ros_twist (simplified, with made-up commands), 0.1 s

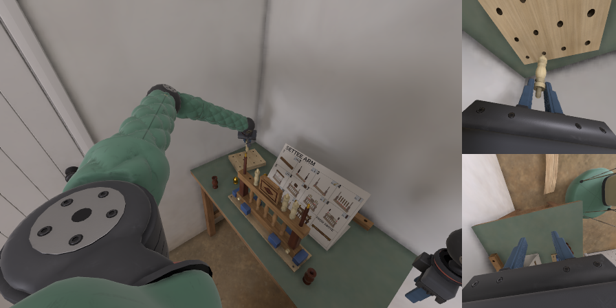R 601 -125 243, 0 0 -100, -99 12 0, 50. L 891 766 133, 42 33 -85, -62 79 0, 21. Base. Camera 124 69 833, 52 59 -62, 74 -67 -1

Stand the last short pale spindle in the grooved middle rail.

right_twist: {linear: {x: 0.000, y: 0.000, z: 0.000}, angular: {x: 0.00, y: 0.00, z: 0.00}}
right_gripper: {position: 0.050}
left_twist: {linear: {x: -0.096, y: -0.153, z: 0.121}, angular: {x: 0.00, y: 0.00, z: 0.13}}
left_gripper: {position: 0.000}
cmd_vel: {linear: {x: 0.000, y: 0.000}, angular: {z: 0.00}}
